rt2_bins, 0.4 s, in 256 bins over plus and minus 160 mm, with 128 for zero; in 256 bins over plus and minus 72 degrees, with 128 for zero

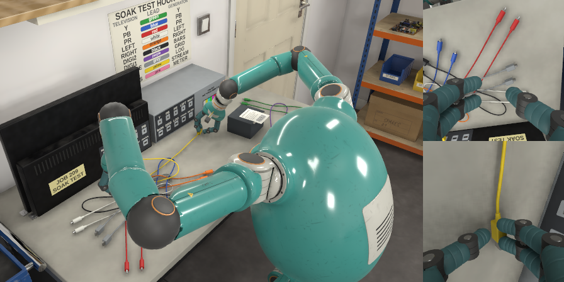R 551 -178 877, 46 10 -88, 83 30 46, 7, tips 0 -12 144, 12 12 145, -12 13 145. L 343 394 1069, 12 -4 -99, 25 97 -1, 26, tips 0 22 146, 12 -21 147, -12 -21 147. Base. Camera -340 873 1785, 51 -64 -57, -78 -63 1

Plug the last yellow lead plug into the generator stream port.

0 135 131 125 128 128 128 221 128 128 128 128 129 128 128 128 128 128 128 128 128 128 128 202 128 128 128 128 128 128 128 128 128 128 128 128
